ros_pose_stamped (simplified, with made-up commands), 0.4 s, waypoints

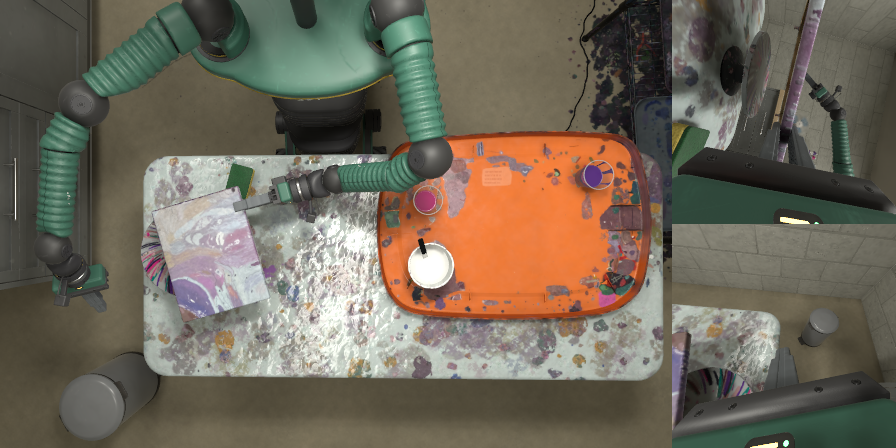R 706 -545 228, 60 -3 -80, 22 -95 20, 0. L 456 -197 182, 25 -97 -2, 1 -1 100, 15. Base. Camera 512 110 1483, -1 -4 -100, 1 100 -4
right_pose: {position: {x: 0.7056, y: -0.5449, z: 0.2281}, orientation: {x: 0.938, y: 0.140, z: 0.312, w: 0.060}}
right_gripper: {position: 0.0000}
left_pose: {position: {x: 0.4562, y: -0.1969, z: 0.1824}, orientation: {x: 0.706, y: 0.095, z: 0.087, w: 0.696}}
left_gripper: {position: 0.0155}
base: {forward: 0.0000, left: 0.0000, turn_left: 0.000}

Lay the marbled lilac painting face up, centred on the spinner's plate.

right_pose: {position: {x: 0.7054, y: -0.5446, z: 0.2282}, orientation: {x: 0.938, y: 0.140, z: 0.312, w: 0.060}}
right_gripper: {position: 0.0001}
left_pose: {position: {x: 0.4526, y: -0.2833, z: 0.1601}, orientation: {x: 0.704, y: 0.076, z: 0.071, w: 0.702}}
left_gripper: {position: 0.0001}
base: {forward: 0.0000, left: 0.0004, turn_left: 0.000}
